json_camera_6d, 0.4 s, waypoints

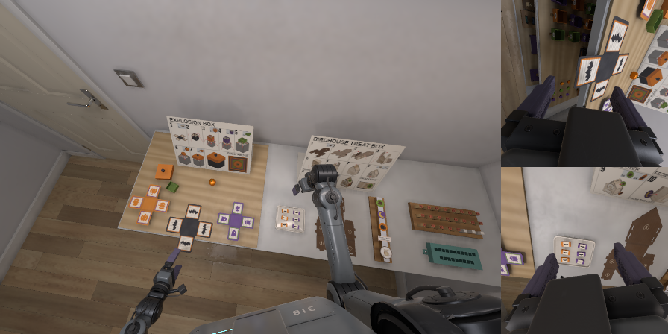R 247 101 806, 0 36 93, 98 -19 7, 94. L -334 424 826, 10 -38 92, 10 -92 -39, 94. Base. Camera 989, 0 -36 -93
{"right": {"position": [0.247, 0.101, 0.806], "rotation": [-0.202, -0.913, 0.355, 0.979, -0.189, 0.073], "gripper": 0.094}, "left": {"position": [-0.334, 0.424, 0.826], "rotation": [-0.990, -0.132, 0.051, 0.102, -0.915, -0.390], "gripper": 0.094}, "base": [0.000, 0.000, 0.000]}

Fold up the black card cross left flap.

{"right": {"position": [0.247, 0.101, 0.806], "rotation": [-0.202, -0.913, 0.355, 0.979, -0.189, 0.073], "gripper": 0.094}, "left": {"position": [-0.331, 0.430, 0.876], "rotation": [-0.990, -0.133, 0.054, 0.071, -0.780, -0.621], "gripper": 0.036}, "base": [0.000, 0.000, -0.001]}
